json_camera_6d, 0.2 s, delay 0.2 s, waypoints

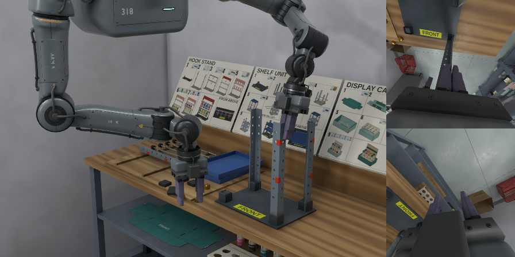R -9 202 1480, 3 97 25, -93 12 -35, 48. L 274 20 1535, -18 98 12, 64 21 -74, 7. Base. Camera 754, -1 -96 -28
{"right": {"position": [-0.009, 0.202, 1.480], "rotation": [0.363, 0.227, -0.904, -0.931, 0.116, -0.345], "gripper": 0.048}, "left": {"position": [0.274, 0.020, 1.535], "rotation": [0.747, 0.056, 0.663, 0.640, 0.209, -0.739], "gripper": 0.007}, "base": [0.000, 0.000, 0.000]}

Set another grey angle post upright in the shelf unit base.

{"right": {"position": [-0.009, 0.203, 1.480], "rotation": [0.363, 0.227, -0.904, -0.931, 0.116, -0.345], "gripper": 0.048}, "left": {"position": [0.274, 0.032, 1.538], "rotation": [0.752, 0.059, 0.656, 0.633, 0.211, -0.745], "gripper": 0.000}, "base": [0.001, 0.000, -0.001]}
